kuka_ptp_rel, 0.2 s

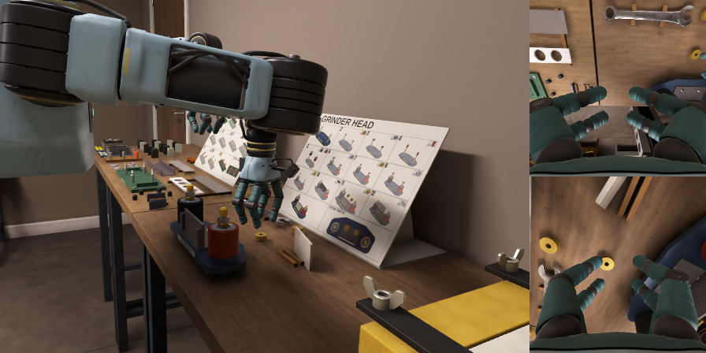R joints 82 15 -94 89 -97 84 48, 448 2 62, -1 0 -100, -90 -44 1, 39, tips 18 -28 131, 19 28 131, -19 27 131, -19 -28 131. L joints 106 66 -96 116 -80 94 -39, 423 262 205, 0 -1 -100, 2 -100 1, 24, tips 19 20 109, 19 -20 109, -19 -19 109, -19 20 109. Torso joints 734. Base. Camera 62 -745 334, 46 86 -21, 88 -47 3

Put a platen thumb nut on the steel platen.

R: PTP_REL {A1 -0.15, A2 -1.19, A3 -0.28, A4 -3.00, A5 -0.18, A6 -0.35, A7 -3.26}
R: GRIP(38.8)
L: PTP_REL {A1 0.02, A2 0.03, A3 0.01, A4 0.07, A5 0.01, A6 0.01, A7 0.04}
L: GRIP(23.9)
